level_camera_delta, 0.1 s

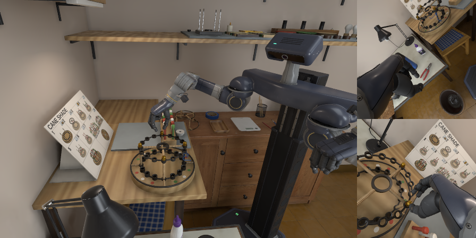R -73 469 858, 0 100 0, -96 0 -29, 24, tips 15 27 124, 24 67 125, 6 66 126, -10 40 65, -22 40 58. L 447 408 503, 0 100 1, 100 0 -6, 7, tips 15 -31 125, 15 -62 125, 6 -44 74, -10 -41 66, -21 -39 59. Base. Camera 639, 1 44 90, 100 -3 0

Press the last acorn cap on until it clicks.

R490504497500500500501t500500500i500500500m500500500r500500500l501499501 L500500500500500500499t500500500i499500500m500500500r500500500l500500500
